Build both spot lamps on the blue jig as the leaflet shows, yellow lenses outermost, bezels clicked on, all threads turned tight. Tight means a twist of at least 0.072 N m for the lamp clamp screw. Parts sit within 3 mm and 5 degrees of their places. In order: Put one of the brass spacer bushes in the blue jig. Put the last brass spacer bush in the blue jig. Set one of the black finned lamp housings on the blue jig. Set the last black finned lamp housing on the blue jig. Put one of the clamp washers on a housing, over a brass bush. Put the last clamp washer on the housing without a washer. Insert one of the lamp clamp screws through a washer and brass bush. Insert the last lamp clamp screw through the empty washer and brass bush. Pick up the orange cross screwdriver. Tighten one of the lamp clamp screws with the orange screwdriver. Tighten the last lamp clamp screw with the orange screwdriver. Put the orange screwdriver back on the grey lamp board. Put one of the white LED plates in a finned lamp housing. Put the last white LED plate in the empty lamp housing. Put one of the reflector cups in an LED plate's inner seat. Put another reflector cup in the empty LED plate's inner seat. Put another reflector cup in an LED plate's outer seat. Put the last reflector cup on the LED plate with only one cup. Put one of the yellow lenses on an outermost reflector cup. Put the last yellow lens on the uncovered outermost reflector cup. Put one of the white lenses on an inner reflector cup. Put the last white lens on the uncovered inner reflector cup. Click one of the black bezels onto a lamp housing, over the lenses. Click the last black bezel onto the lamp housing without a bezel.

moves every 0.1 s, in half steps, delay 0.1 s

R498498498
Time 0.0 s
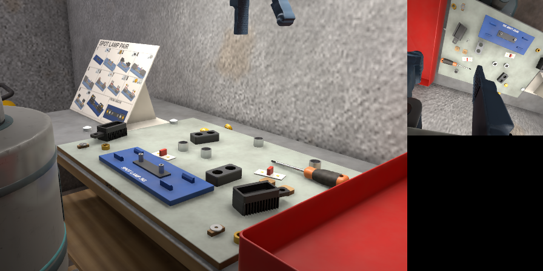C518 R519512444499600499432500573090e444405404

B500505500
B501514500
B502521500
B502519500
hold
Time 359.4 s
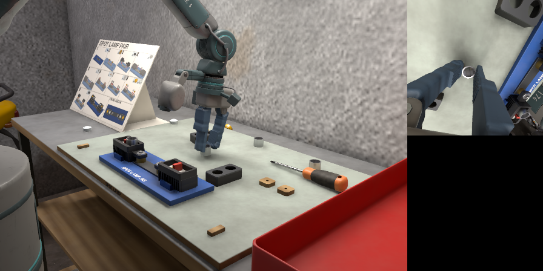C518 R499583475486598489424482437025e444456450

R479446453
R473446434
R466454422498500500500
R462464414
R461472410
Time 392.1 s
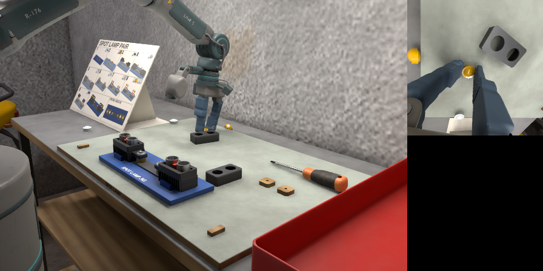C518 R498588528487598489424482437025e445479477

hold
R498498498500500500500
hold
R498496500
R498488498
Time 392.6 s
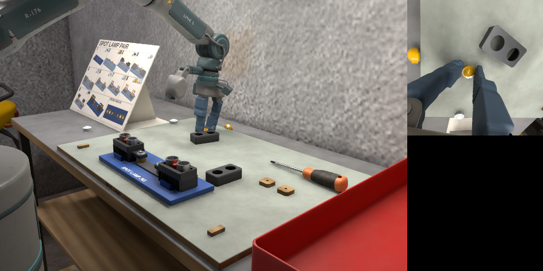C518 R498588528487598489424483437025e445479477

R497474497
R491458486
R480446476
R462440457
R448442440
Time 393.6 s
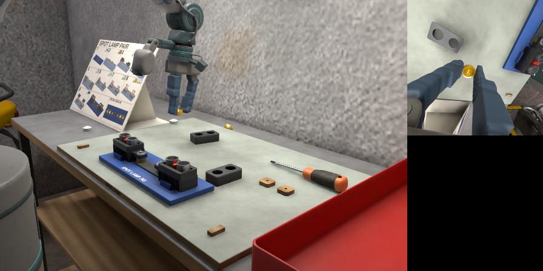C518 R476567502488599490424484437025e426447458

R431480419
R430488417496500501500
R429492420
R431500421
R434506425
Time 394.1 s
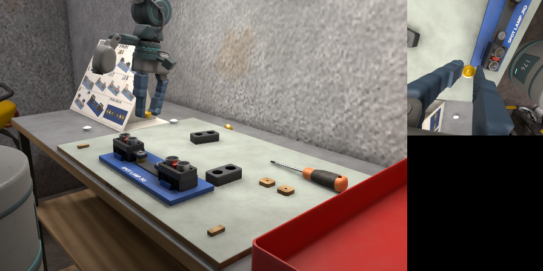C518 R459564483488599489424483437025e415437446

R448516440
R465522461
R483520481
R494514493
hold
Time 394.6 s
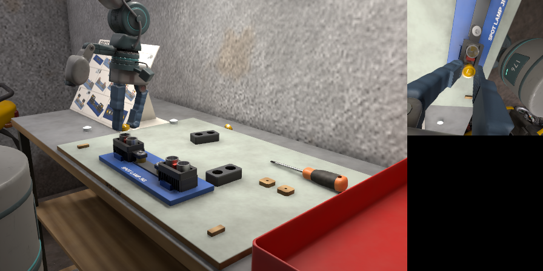C518 R449569471487598488424482437025e409433440

hold
hold
R498502500
R500506500498500502500
R500508500
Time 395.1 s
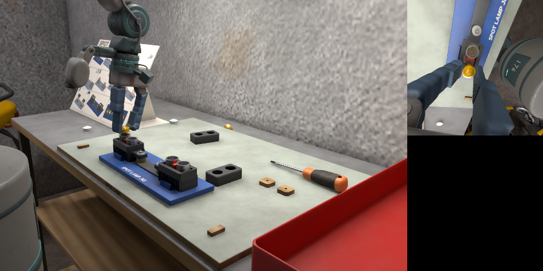C518 R449570471487598488424482437025e410433441

R500506500
R498504498
R498502498
R498502498
R498502498
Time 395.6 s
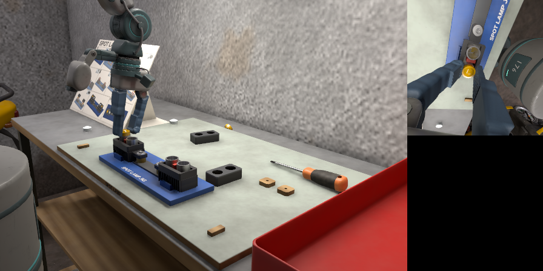C518 R449572471486598487424481438025e412434442

hold
R498498498
hold
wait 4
R500498498500500500510
R500498498500502500507
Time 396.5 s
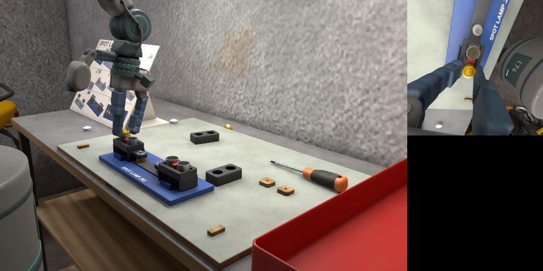C518 R449572471486598487424481438025e412434442

hold
R498498500500500500500
hold
hold
R497496497
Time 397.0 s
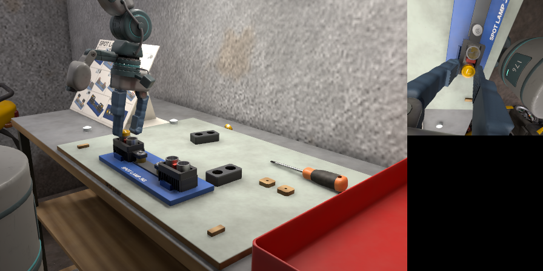C518 R449572471486598487424481438032e412434442

hold
R498496498
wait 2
R500496498
R500488498
R500478502
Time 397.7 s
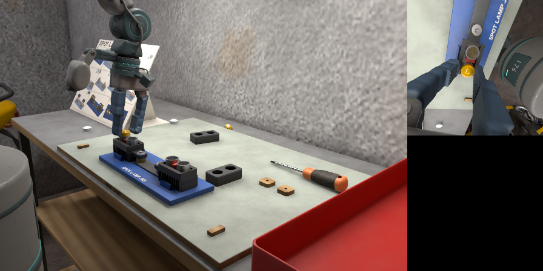C518 R449572471486598487424481438032e411434441

R509468512500502498500
R522464526500508498500
R543470546501520494500
R559480563500532492500
R566488573502540489500
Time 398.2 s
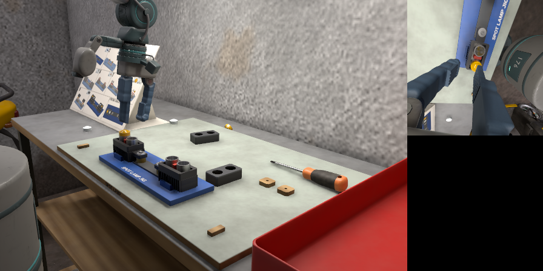C518 R456564479488599488417484447032e412435443

R568492575501544487500
R568496575503548487500
R568500575505548487500
R568502575506550488500
R570504574506550488500
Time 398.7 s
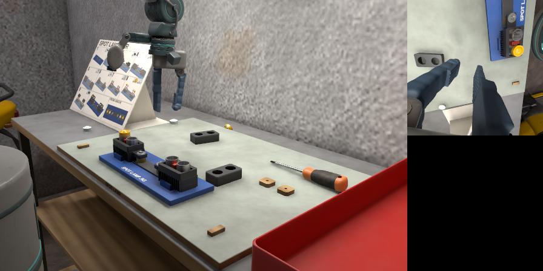C518 R474563498494600493402493482032e420441452

R570508574508550488500
R568510575510550490500
R568512575510550490500
R568514575510548490500
R568516575510548492500
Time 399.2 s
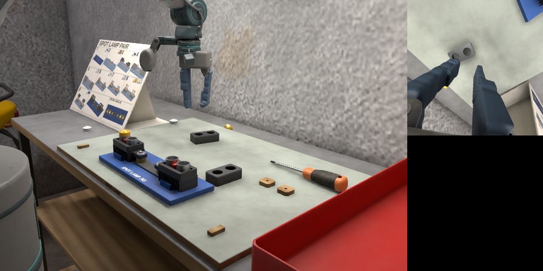C518 R493566518501600499405502530032e431453463

R568520573511548493500
R567524571511546493500
R565528571513542493500
R562536566511536493500
R556542559509530494500
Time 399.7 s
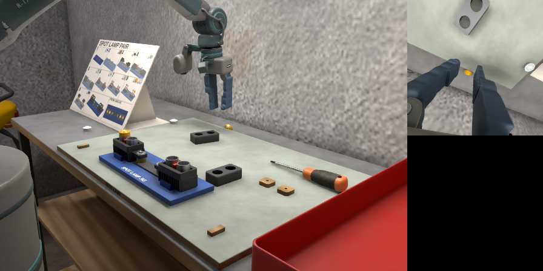C518 R512573539508600505427502568032e442472475

R540542542507518496500
R522538526505508497500
R510526510
R503514503
R500504500
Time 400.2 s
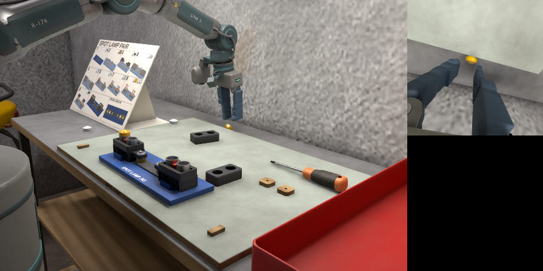C518 R521584549512599508439501579032e448489481

R500500498
hold
hold
hold
R496506499
R496516499500498502500
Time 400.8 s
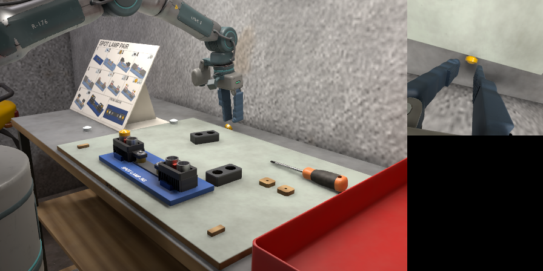C518 R521585549512599509438501579032e448489481

R496522499
R500520498
R498516498
R498510498
R498504498
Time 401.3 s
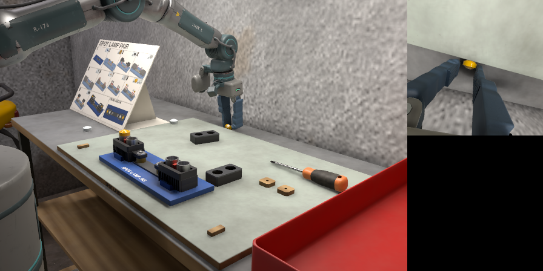C518 R521590549511599509438500578032e449492482

R497502497
R499500496
R501498496
hold
hold
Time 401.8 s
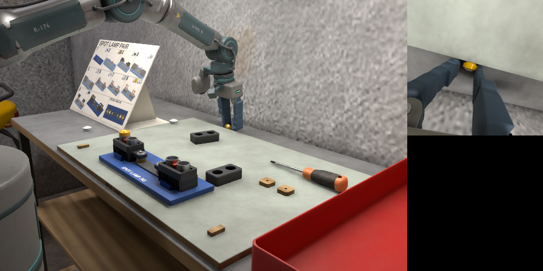C518 R521591549511599509438500578032e449493482

hold
R498496498500500500491
hold
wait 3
R500496498500500500497
R500496498500500500497
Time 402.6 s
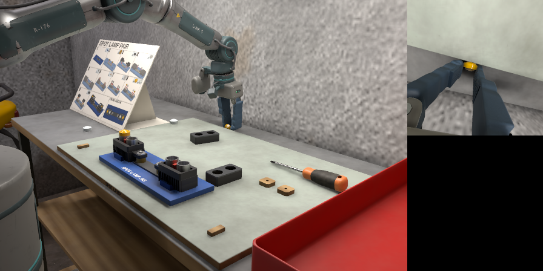C518 R521591549511599509438500578026e449493482

hold
hold
R498488498
R497476497
R495460489500502498500
R492452473496508499500
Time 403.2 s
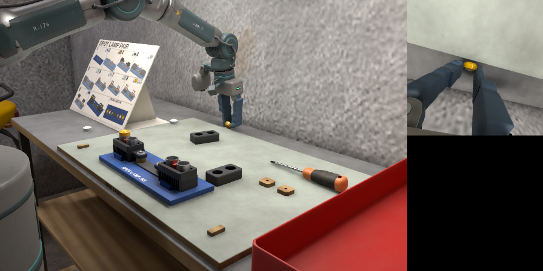C518 R521587548512599508438501579026e448490481

R486452446488528501500
R480462420480548502500
R477472409473560500500
R477480407470566494500
R476486411469566489500
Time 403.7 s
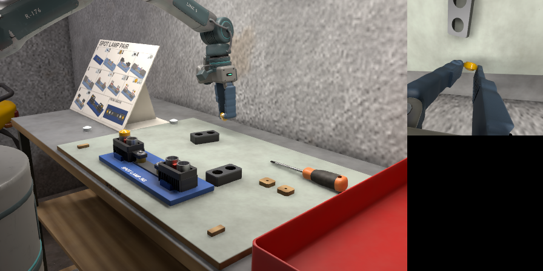C518 R517578531511599488471515595026e445480478

R476488411469564482500
R478490411470562476500
R478492411471560470500
R478492413474558465500
R478494413475554461500
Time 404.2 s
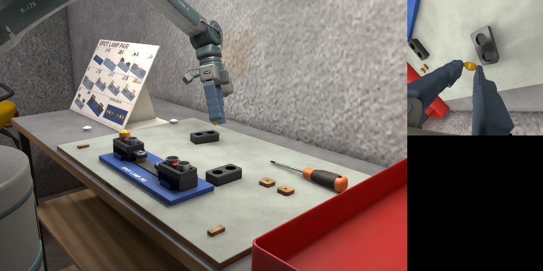C518 R511576507515588455533538586026e441474477

R478496413475550454500
R478500413476546450500
R478502413480542449500
R478506413484536448500
R479510415488530447500
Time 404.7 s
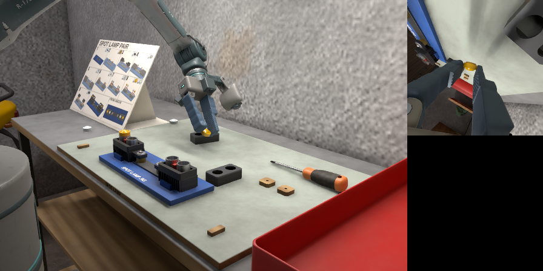C518 R506576483525568431580525554026e438470476

R480516420491524451500
R484524436494514464500
R488528456496506482500
R493522477499504494500
R496514491500502498500
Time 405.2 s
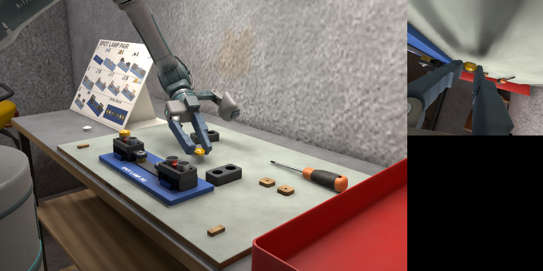C518 R502582467534555423592500540026e439470476

hold
hold
R500498500
hold
hold
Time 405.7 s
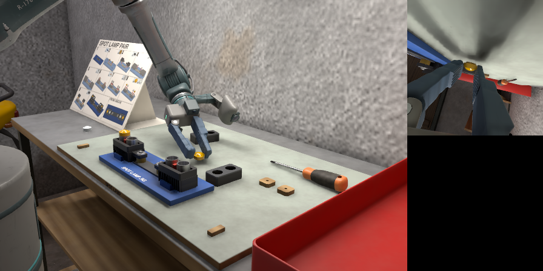C518 R502583467534554423592499540026e439471476

hold
R498500498
R496504499
R496506499500498500500
R498506500
R500504500
R500502498
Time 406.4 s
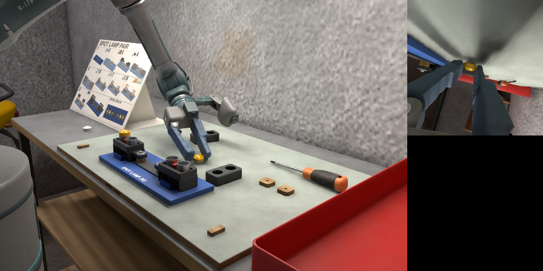C518 R502585467534554423591500541026e440472477

hold
R498498498
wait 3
R500498498500500500507
hold
hold
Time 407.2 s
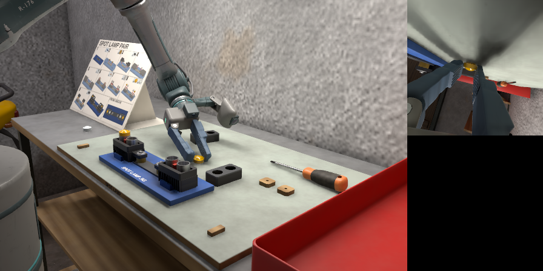C518 R502585467534554423591500541026e440472477

hold
R498496500
R500494500
hold
R500496500
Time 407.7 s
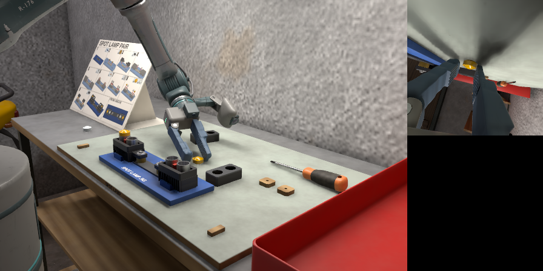C518 R502585467534554423591500541033e440472477

hold
hold
hold
R500488498
R500480498500500502500
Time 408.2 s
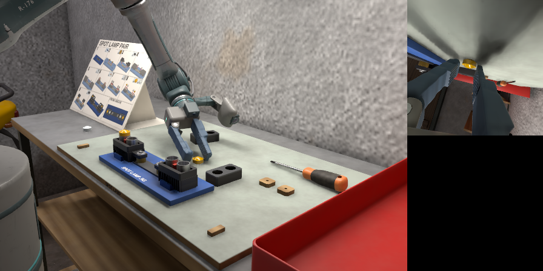C518 R502585467534554423591500541033e440472477

R498474498505502511500
R496474499511502522500
R494482501524502536500
R492494502535500545500
R493500504545498547500
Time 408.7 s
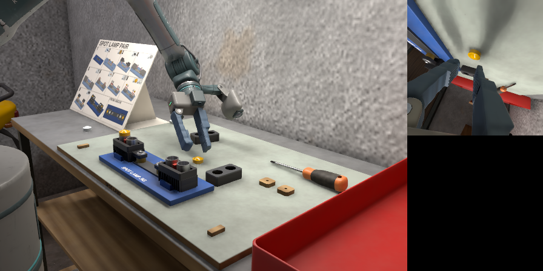C518 R501580467520569431590514540033e439465471

R491502506555494543500
R494500508562490531500
R496500511566488520500
R496500511564486504500
R498502511561486490500
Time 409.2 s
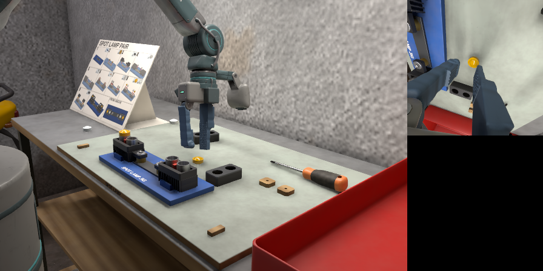C518 R500581469499597478581514557033e440453452

R500500508547490483500
R501500504531496481500
R498504502515498486500
R498504500
R498502498502500500500
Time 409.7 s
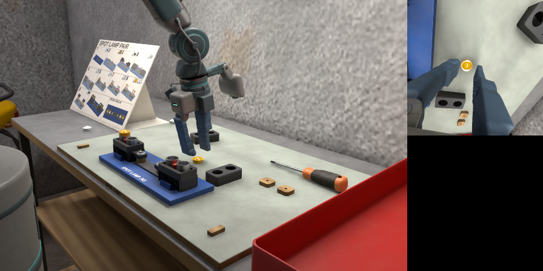C518 R500582471513599509576484563033e435445440

R498500498
hold
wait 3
R497498503
hold
hold
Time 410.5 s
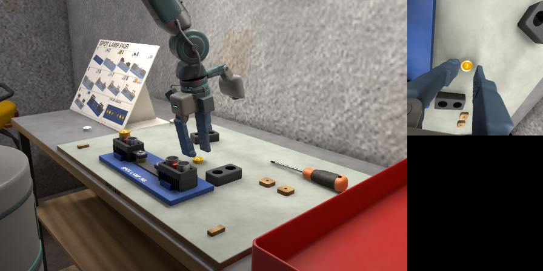C518 R500583471512599510576484563033e435446440

hold
R496506499
R494516499502500498500
R494520499
R496518499
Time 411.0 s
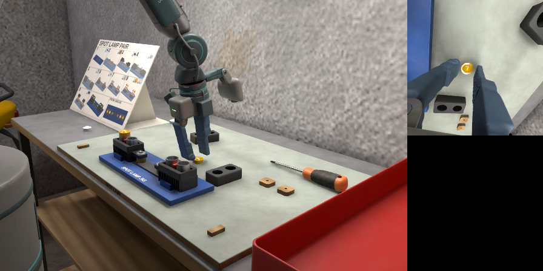C518 R500585471513599510576483562033e436446441

R498514500
R498510500
hold
hold
R498498498500500500489
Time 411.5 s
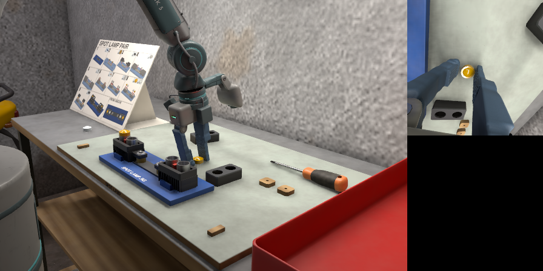C518 R499588471513599510576483563033e438448442

hold
hold
hold
hold
R498496500500500500495
hold
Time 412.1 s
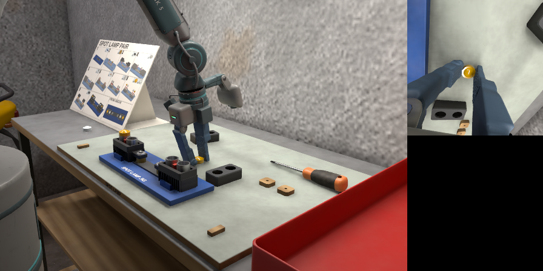C518 R499589471513599510576483563025e438448442

hold
hold
R498488498
R497474497
R495456487
R493442471
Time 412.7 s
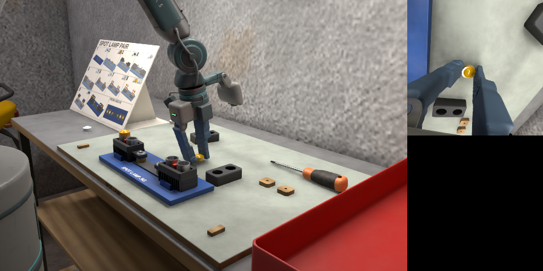C518 R499585471513599510576483563025e435445440

R487436443
R484438422
R481448408
R482460402
R483472397498498500500
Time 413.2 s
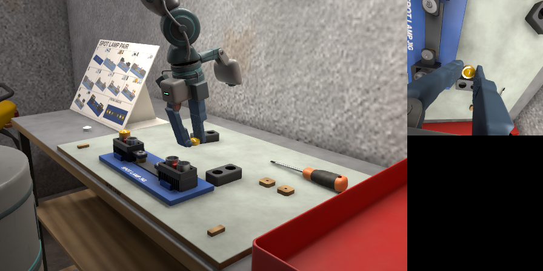C518 R496571454513598511576483563025e425437429

R482482400
R484498418
R486510440
R493514467
R495512489500500500500
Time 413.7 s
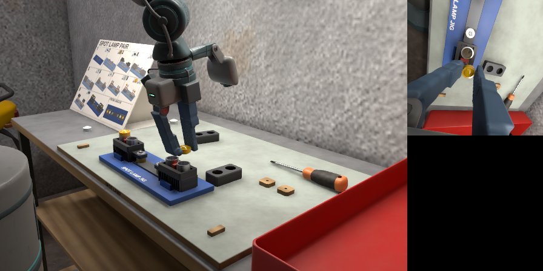C518 R492569430513599511576483563025e421434419

R498508498
hold
hold
hold
R498500500
R498504498
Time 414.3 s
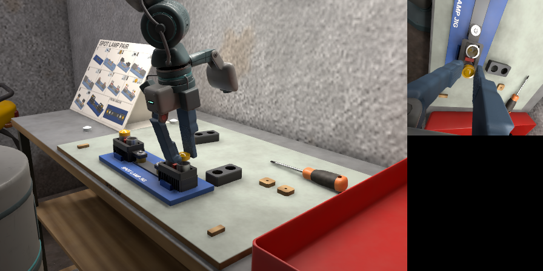C518 R492570430513599511576483563025e422434418

R498506498
R496506501
R496504501
R498502500
R498500498
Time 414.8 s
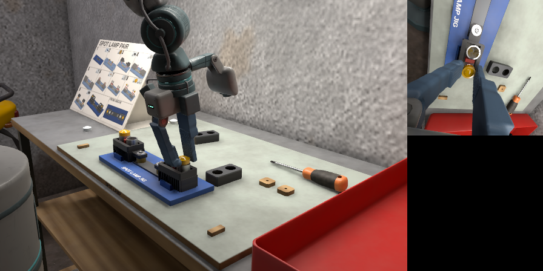C518 R492572430513599511576483563025e423435418

R498500500
hold
hold
hold
R498498498500500500510
R498498498500500500507
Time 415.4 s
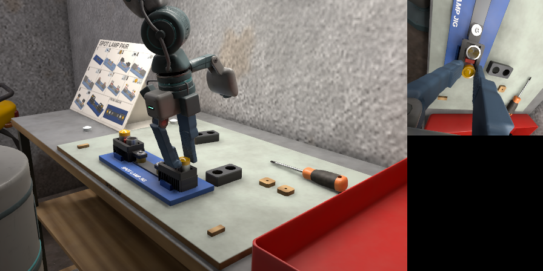C518 R492573430513599511576483563025e424435419

hold
hold
hold
R498494502
hold
hold
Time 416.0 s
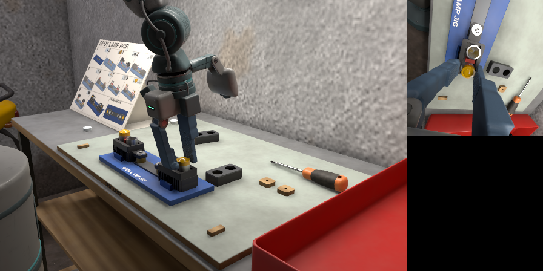C518 R492573430513599511576483563032e423435419

hold
R498488500
R497476503
R485466516500498500500
R471464535500494500500
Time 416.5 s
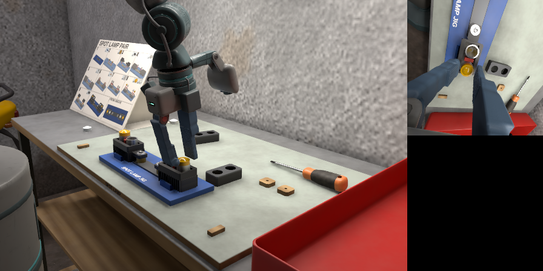C518 R492570430513599511576483563032e422434419

R454470560500486500500
R442480579500478500500
R435486586500470500500
R433490587500466500500
R433494587500466500500
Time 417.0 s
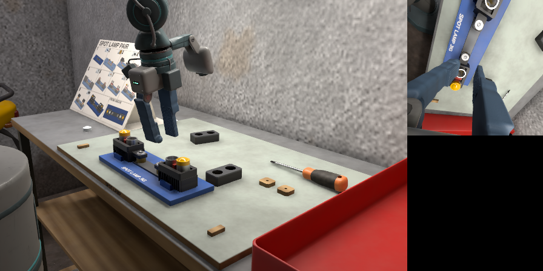C518 R480564447511599512564483575032e410430423

R434498589502466502500
R434500589502464502500
R434500589502464502500
R432502589502464502500
R431504587500462502500
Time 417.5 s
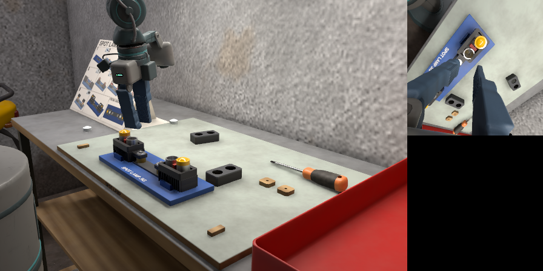C518 R463564470507599515537484592032e403429429

R433506587500462502500
R434506589502462502500
R434508589502462502500
R433510587502464502500
R433510587502464502500
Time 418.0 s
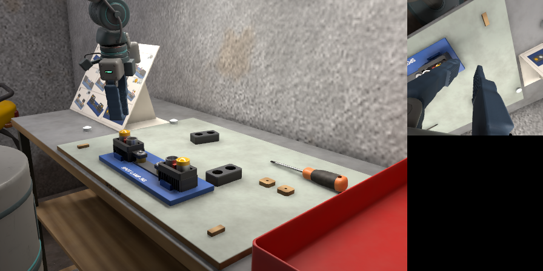C518 R444566497501599515500485599032e401431441

R435510586502462502500
R435514586502464502500
R436516588502464502500
R435518586502464502500
R435520586500466502500
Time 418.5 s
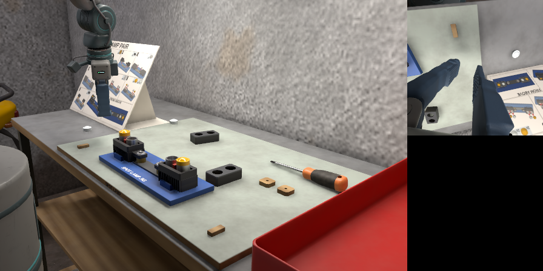C518 R428570518496599515470485594032e400434453

R437522584500468502500
R439526583502468502500
R440534579502472502500
R445538574502476502500
R459540556502484502500
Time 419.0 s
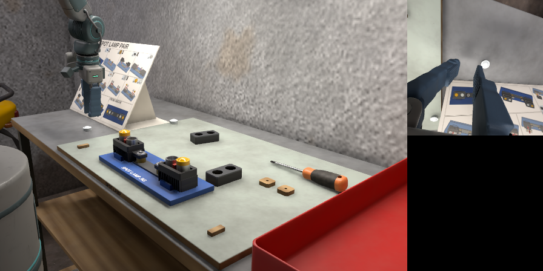C518 R410578543491599512441485580032e396446474

R473538537
R486528518502498502500
R495516505
hold
R502500498
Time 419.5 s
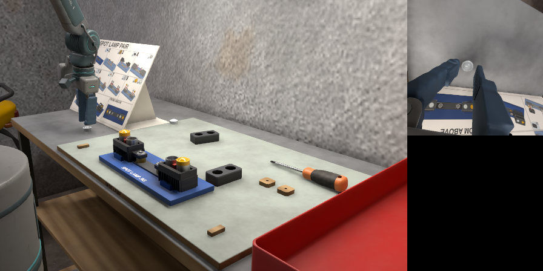C518 R405586550490599512437484576032e396451481

hold
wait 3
R501496496
R503496495
hold
hold
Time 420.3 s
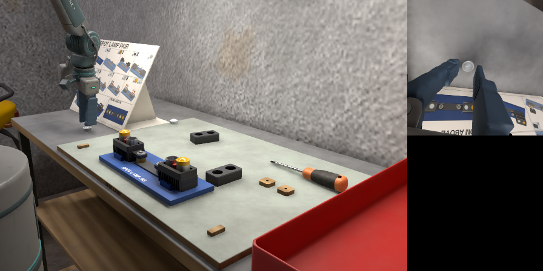C518 R405586550490599512438484576032e396450481

hold
R497506497
R497516497
R497520497
R500520498
